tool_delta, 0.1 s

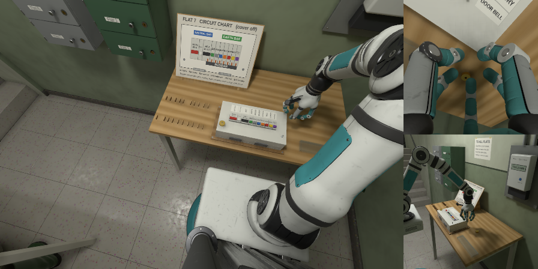R 422 656 439, 0 100 0, 53 0 85, 40, tips 0 -28 146, 27 -9 147, 17 23 147, -16 23 147, -27 -9 147. Base. Camera 760, 0 90 44, 100 0 0

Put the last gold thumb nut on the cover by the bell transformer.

R469525504500500483500t500500500i500500500m500500500r500500500l500500500 B500500500
